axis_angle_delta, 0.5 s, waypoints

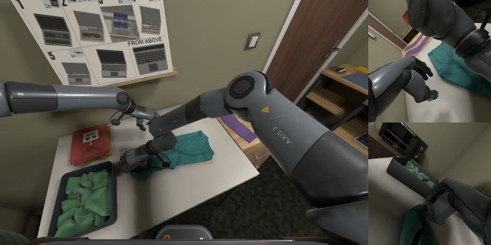R 378 230 45, -9 36 -93, -25 90 37, 35, tips 17 21 123, 26 72 124, 6 72 124, -15 72 121. L 548 165 126, 3 1 -100, -25 97 0, 40, tips 17 -19 124, 26 -75 125, 6 -75 125, -15 -75 121. Base. Head 0 49. Camera 128 0 640, 66 0 -75, 0 -100 0

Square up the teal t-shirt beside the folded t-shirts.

right position: -1.1 2.3 0.2; rotation: 0.97 0.24 -0.02 6.7; gripper: 3.5; thumb: 0.0 0.0 0.0; index: 0.0 -0.1 0.0; middle: 0.0 0.0 0.0; ring: 0.0 0.0 0.0
left position: 0.0 0.0 0.0; gripper: 4.0; thumb: 0.0 0.0 0.0; index: 0.0 0.0 0.0; middle: 0.0 0.1 -0.1; ring: 0.0 0.0 0.0
base: 0.0 0.0 0.0
